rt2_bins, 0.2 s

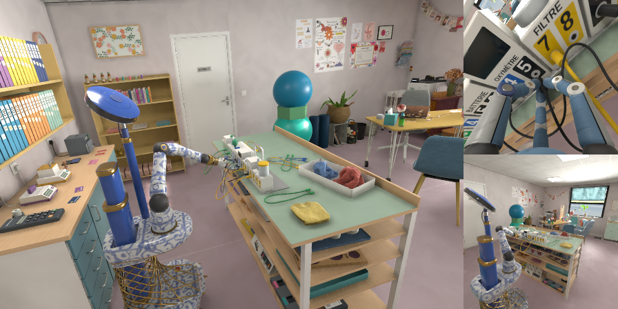R 615 304 907, 92 -5 -40, -39 -28 -87, 7, tips 0 -9 145, 11 7 146, -11 7 146. Base. Camera 234 -1347 1660, 20 91 -36, 97 -24 -8

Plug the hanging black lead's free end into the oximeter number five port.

0 133 128 128 139 127 129 242 128 129 127 129 125 128 126 125 128 128 128 128
